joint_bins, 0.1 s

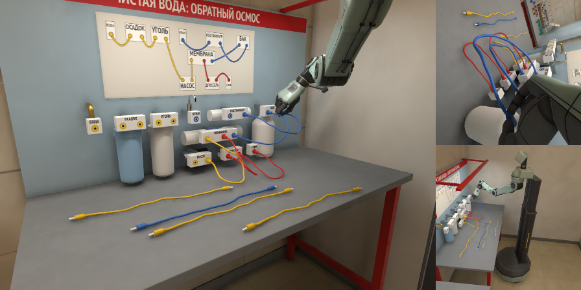R joints 61 53 48 40 -100 -140, 546 -552 233, 47 -30 -83, 28 94 -18, 1, tips 21 41 128, 24 68 130, 8 54 76, -14 52 67. Torso joints 724. Base. Camera -41 609 396, 64 -73 -24, -76 -65 -1

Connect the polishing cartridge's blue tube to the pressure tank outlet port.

128 129 125 128 129 127 0 128 129 128 128 128 128 128 128 128 128 128 128 128 128 128 128
